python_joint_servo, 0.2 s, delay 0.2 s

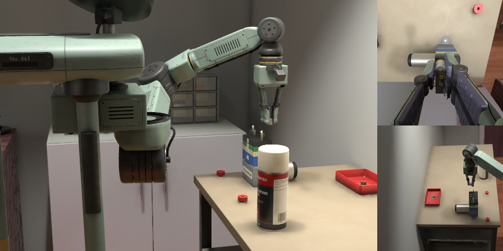R joints -81 112 62 99 62 112 61, 612 186 211, 1 0 -100, -100 -1 -1, 14. Torso joints 597. Base. Camera 93 -1206 486, 20 96 -20, 98 -20 -1
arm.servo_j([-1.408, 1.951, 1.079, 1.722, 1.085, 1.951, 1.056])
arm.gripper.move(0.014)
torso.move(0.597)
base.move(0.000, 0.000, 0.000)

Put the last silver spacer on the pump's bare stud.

arm.servo_j([-1.498, 1.965, 1.113, 1.766, 1.066, 1.901, 1.115])
arm.gripper.move(0.000)
